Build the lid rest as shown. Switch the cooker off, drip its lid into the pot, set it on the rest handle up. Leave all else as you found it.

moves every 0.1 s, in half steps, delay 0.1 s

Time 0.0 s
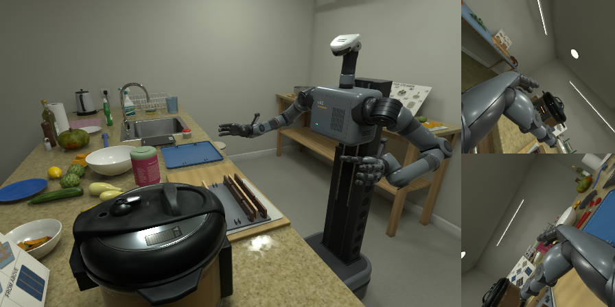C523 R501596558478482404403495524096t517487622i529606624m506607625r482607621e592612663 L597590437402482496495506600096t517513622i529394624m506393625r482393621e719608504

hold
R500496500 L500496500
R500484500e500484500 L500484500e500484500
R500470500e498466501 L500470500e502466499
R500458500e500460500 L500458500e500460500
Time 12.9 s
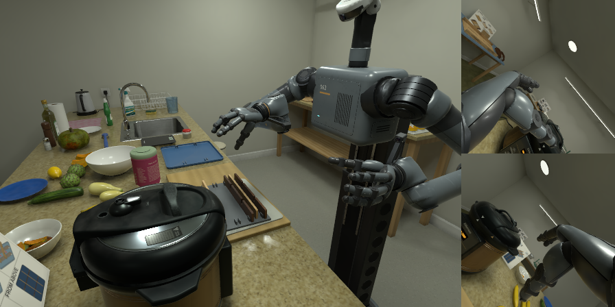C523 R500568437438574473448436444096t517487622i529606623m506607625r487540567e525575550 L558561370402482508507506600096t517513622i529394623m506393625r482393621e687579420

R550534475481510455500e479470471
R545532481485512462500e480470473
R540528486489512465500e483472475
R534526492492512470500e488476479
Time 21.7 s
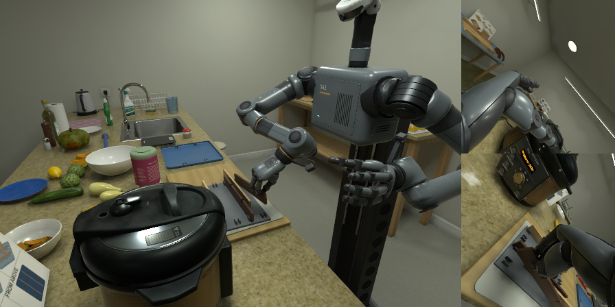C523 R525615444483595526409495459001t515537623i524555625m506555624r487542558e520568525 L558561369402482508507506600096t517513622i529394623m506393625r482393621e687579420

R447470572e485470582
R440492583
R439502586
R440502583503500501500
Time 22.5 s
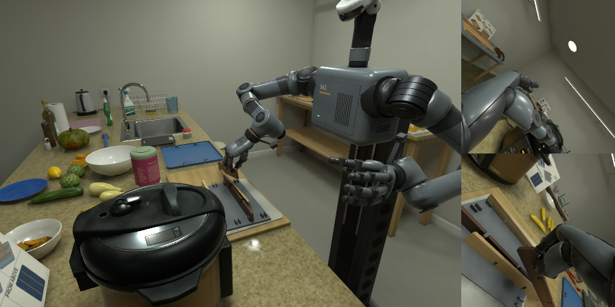C523 R500610478483595526409495459001t516537623i524556625m506555624r486542557e521554564 L558561370402482508507506600096t517513622i529394623m506393625r482393621e687579420

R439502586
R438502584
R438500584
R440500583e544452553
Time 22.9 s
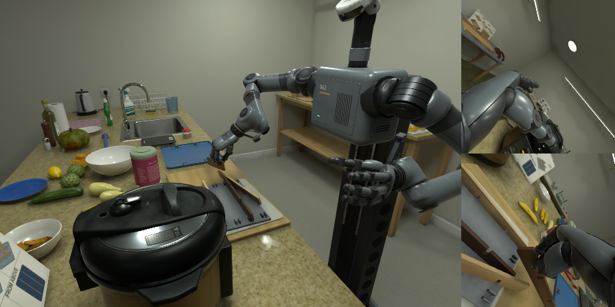C523 R485611499483595526409495459001t516537623i524556625m506555624r486542557e532543584 L558560370402482508507507600096t517513622i529394623m506393625r482393621e687579420

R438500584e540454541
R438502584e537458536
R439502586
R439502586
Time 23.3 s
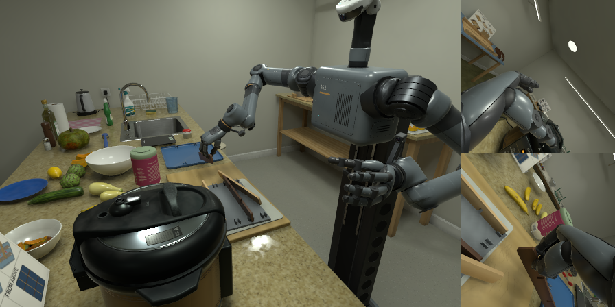C523 R472611518483595527409495459001t516537623i524556625m506555624r486542557e541534592 L558560370402482508507507600096t517513622i529394623m506393625r482393621e687579420

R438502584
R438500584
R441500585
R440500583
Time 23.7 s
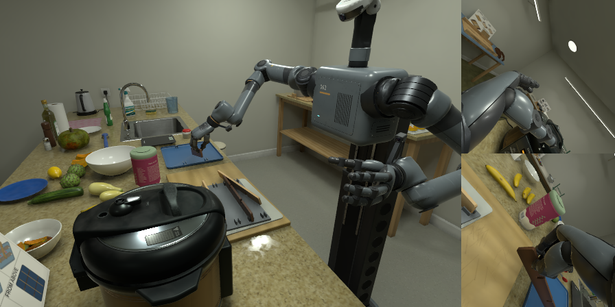C523 R460612535483595526409495460001t516537623i524556625m506555624r486542557e545531594 L558560370402482508507507600096t517513622i529394623m506393625r482393621e687579420

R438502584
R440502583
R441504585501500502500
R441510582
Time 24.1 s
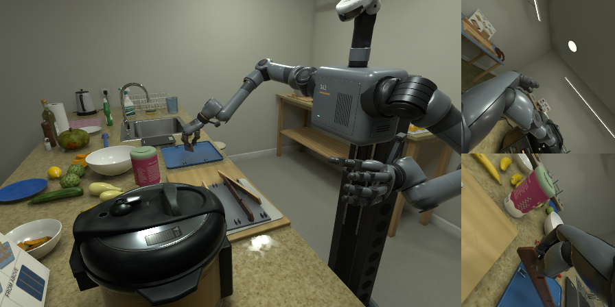C523 R445613556483595526409495459001t516537623i524556625m506555624r486542557e546530595 L558561370402482508507507600096t517513622i529394623m506393625r482393621e687579420

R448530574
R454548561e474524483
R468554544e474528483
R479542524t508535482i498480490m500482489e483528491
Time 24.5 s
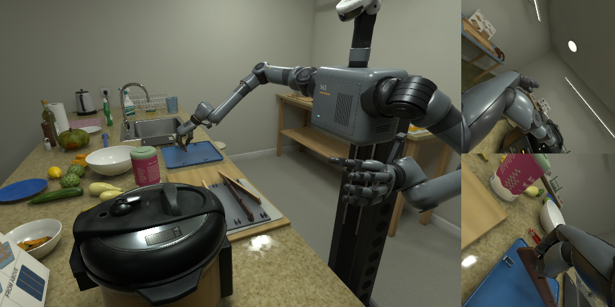C523 R436620569483595526409495459001t516537623i524556625m506555624r486542557e542533593 L558561370402482508507507600096t517513622i529394623m506393625r482393621e687579420

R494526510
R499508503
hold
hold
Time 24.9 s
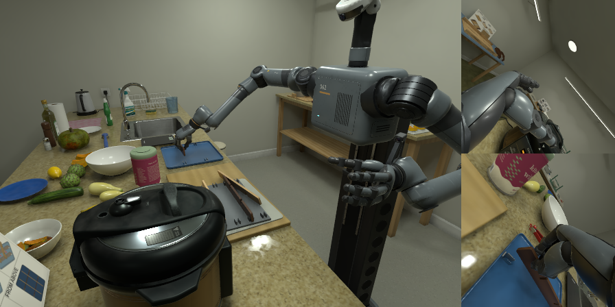C523 R434625571483595527409495459001t517537623i524556625m506554624r486542557e540537591 L558561370402482508507506600096t517513622i529394623m506393625r482393621e687579420

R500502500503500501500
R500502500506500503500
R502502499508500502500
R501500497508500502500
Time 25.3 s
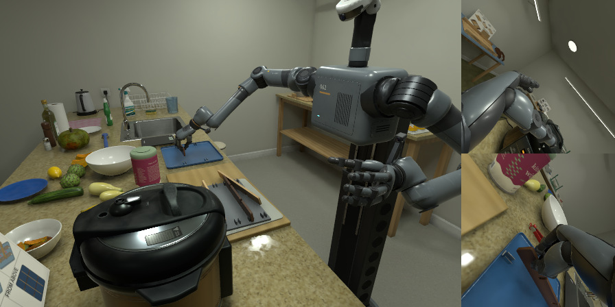C523 R434625571481594530409495459001t517537623i524556625m506554624r486542557e540538591 L557561370402482508507506600096t517513622i529394623m506393625r482393621e687579420

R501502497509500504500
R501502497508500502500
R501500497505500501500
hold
